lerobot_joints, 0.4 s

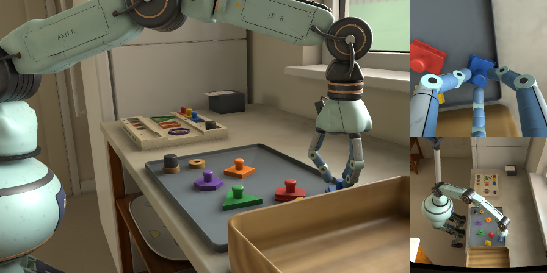R joints 35 56 45 6 71 4, 534 -391 45, -1 0 -100, 75 -66 -1, 28, tips 0 -21 147, 19 11 147, -20 11 147. Torso joints 209. Base. Camera 43 -945 321, 36 90 -26, 92 -38 -5
{"j1.pos": 35.2, "j2.pos": 56.5, "j3.pos": 44.8, "j4.pos": 6.2, "j5.pos": 70.8, "j6.pos": 4.4, "grip.pos": 20, "thumb_x.pos": 0.0, "thumb_y.pos": -21.5, "thumb_z.pos": 146.9, "index_x.pos": 19.5, "index_y.pos": 11.1, "index_z.pos": 146.6, "middle_x.pos": -19.9, "middle_y.pos": 11.1, "middle_z.pos": 146.7, "t1.pos": 209.2, "forward.pos": 0.0, "left.pos": 0.0, "turn_left.pos": 0.0}

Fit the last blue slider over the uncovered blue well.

{"j1.pos": 35.2, "j2.pos": 56.9, "j3.pos": 45.0, "j4.pos": 6.2, "j5.pos": 70.1, "j6.pos": 4.4, "grip.pos": 10, "thumb_x.pos": 0.0, "thumb_y.pos": -14.1, "thumb_z.pos": 146.8, "index_x.pos": 13.1, "index_y.pos": 7.7, "index_z.pos": 146.6, "middle_x.pos": -13.9, "middle_y.pos": 7.5, "middle_z.pos": 146.7, "t1.pos": 209.3, "forward.pos": 0.0, "left.pos": 0.0, "turn_left.pos": 0.0}
